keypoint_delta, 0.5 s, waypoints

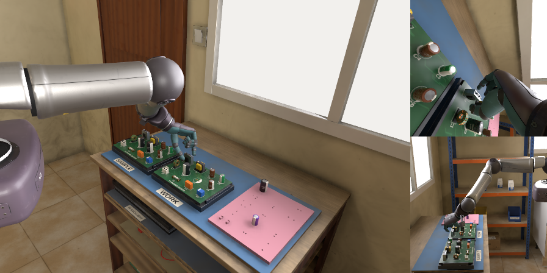R -31 531 899, 35 87 -35, 70 1 71, 25, tips 15 17 124, 15 73 125, 7 43 70, -10 42 61, -22 40 56. Camera 1407, 3 45 89, 100 -6 0

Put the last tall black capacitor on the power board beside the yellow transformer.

R504473498503499504497499498t500503500i500501500m499501503r500500504l500500502
